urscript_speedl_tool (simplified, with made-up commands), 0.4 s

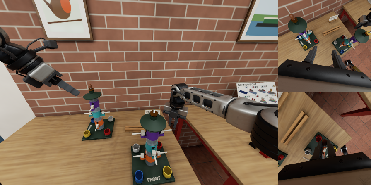R 186 384 391, 0 100 0, 86 0 -51, 17. L -254 144 322, 35 82 45, 79 0 -62, 50. Base. Camera 579, 0 43 90, 100 0 0

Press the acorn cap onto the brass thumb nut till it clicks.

right: speedl(in_tool([-0.086, -0.083, -0.255, 0.00, 0.01, -0.42]), a=5)
right: rq_move(255)
left: speedl(in_tool([0.000, 0.000, 0.000, 0.00, 0.00, 0.00]), a=5)
left: rq_move(140)
set_base([0.000, 0.000, 0.000])
